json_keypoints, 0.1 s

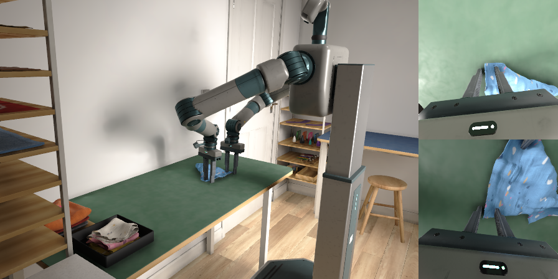R 478 10 794, 2 0 -100, 100 8 2, 38. L 496 189 793, 2 -1 -100, 98 -18 2, 37. Base. Camera -464 1469 1396, 58 -78 -24, -80 -61 2
{"right": {"points": [475.7, 9.9, 913.8, 448.8, 8.0, 793.3, 506.7, 12.8, 794.4]}, "left": {"points": [493.7, 189.8, 913.1, 524.2, 184.1, 793.7, 468.0, 194.1, 792.5]}, "base": [0.0, 0.0, 0.000]}

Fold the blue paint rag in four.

{"right": {"points": [477.9, 8.9, 912.0, 453.3, 8.0, 791.7, 505.3, 12.3, 792.3]}, "left": {"points": [495.3, 189.7, 911.1, 523.1, 184.3, 791.6, 471.9, 193.5, 790.6]}, "base": [0.0, -0.1, 0.000]}
